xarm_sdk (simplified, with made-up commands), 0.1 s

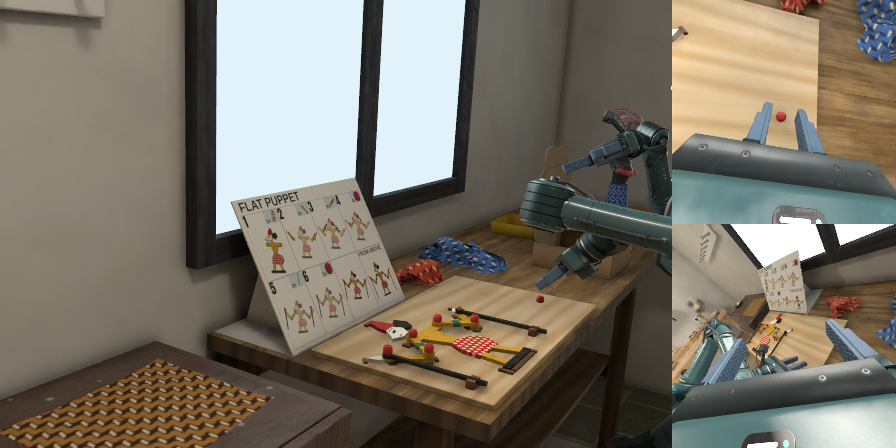R 348 -213 319, 68 67 -29, 55 -73 -40, 110. L 381 -52 61, 67 -17 -73, -24 -97 1, 33. Base. Camera 194 1544 514, 39 -89 -22, -91 -41 4
right.set_servo_cartesian([347.9, -213.0, 319.3, -125.6, -60.6, -13.3])
right.set_gripper_position(850)
left.set_servo_cartesian([381.2, -52.2, 60.9, 179.6, -43.3, -13.5])
left.set_gripper_position(255)
base.move(0.0, 0.0, 0.0)

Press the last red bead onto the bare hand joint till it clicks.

right.set_servo_cartesian([347.8, -213.1, 319.3, -125.6, -60.6, -13.4])
left.set_servo_cartesian([381.2, -52.2, 59.9, 179.6, -43.3, -13.5])
base.move(-0.1, 0.1, 0.0)
